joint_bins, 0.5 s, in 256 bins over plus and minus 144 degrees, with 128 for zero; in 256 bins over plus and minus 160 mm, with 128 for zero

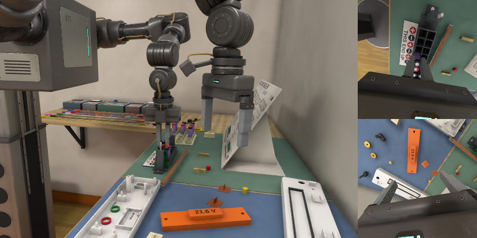R joints 116 33 -129 92 -66 20 116, 570 -321 193, 0 0 -100, -50 86 -1, 110. L joints 97 -7 -115 101 -63 1 99, 417 -25 68, 2 0 -100, 99 -14 2, 16. Torso joints 764. Camera 494 -833 337, -3 97 -23, 100 4 3

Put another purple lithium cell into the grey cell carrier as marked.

128 128 128 128 128 128 128 255 127 128 128 128 128 128 128 23 128
